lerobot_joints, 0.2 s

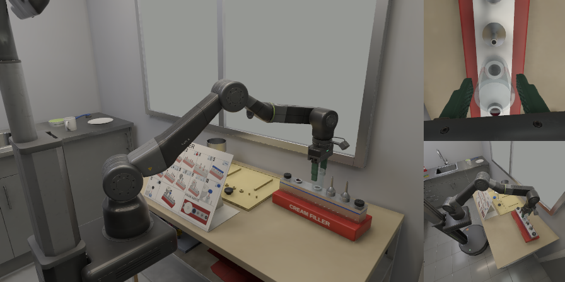R joints 22 65 34 0 81 67, 702 -331 172, 0 0 -100, -100 -1 0, 56. Torso joints 545. Base. Camera -299 -807 665, 65 70 -32, 73 -69 -2
{"j1.pos": 22.1, "j2.pos": 65.0, "j3.pos": 33.9, "j4.pos": 0.0, "j5.pos": 81.0, "j6.pos": 67.1, "grip.pos": 51, "t1.pos": 544.7, "forward.pos": 0.0, "left.pos": 0.0, "turn_left.pos": 0.0}

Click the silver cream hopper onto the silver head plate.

{"j1.pos": 22.1, "j2.pos": 64.9, "j3.pos": 33.6, "j4.pos": 0.0, "j5.pos": 81.4, "j6.pos": 67.1, "grip.pos": 51, "t1.pos": 544.8, "forward.pos": 0.0, "left.pos": -0.1, "turn_left.pos": 0.0}
